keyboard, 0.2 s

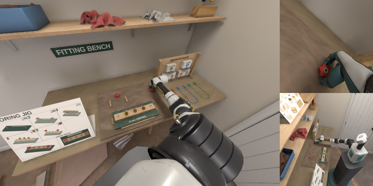R 125 668 684, 0 100 0, -42 0 91, 44, tips 15 15 125, 24 74 125, 6 75 125, -10 40 66, -21 39 59. Base. Head -42 46. Camera 699, 0 73 69, 100 0 0

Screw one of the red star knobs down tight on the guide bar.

> x16 thumb 1 11 -2 index -1 -2 -1 middle 0 -2 -2 ring 0 0 -2 little 0 0 -2
